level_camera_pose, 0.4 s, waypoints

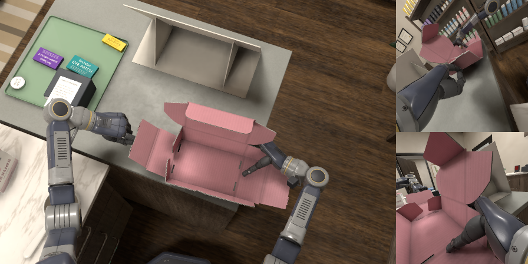R 142 1175 347, -86 51 1, -23 -39 89, 96, tips 19 -15 122, 20 97 127, 4 107 126, -13 107 122, -28 105 102. L -218 1162 390, 31 95 -2, -95 31 7, 0, tips 32 -78 94, 29 -110 122, 5 -40 64, -10 -38 59, -22 -38 55. Base. Camera 2096, 0 94 34, 100 0 0
R535794337414551501477461589096t500500500i500500500m500500500r500500500l500500500 L445790348531595498405531507000t500500500i500500500m500500500r500500500l500500500 B500500500

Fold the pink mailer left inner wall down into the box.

R535796337415552502477458588095t472496492i501501499r500499500l501499501 L451786344537593496408537509000t500501500m500500501 B500500501
